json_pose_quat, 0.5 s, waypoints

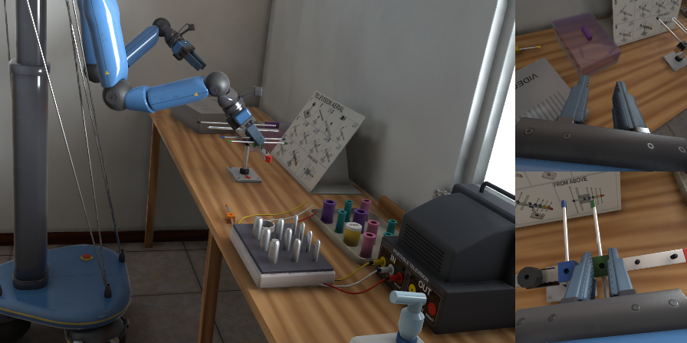R 570 -406 162, 68 -1 -73, 0 -100 1, 21. L 503 211 284, 67 -47 -57, -58 -82 0, 34. Base. Camera 1 -1998 610, 33 89 -31, 95 -30 12
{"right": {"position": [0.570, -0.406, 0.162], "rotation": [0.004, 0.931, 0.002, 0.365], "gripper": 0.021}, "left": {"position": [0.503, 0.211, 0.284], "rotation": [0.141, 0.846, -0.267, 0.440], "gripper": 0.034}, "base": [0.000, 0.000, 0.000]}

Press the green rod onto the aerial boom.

{"right": {"position": [0.571, -0.406, 0.165], "rotation": [-0.002, 0.932, 0.001, 0.363], "gripper": 0.034}, "left": {"position": [0.503, 0.210, 0.285], "rotation": [0.140, 0.846, -0.267, 0.440]}}
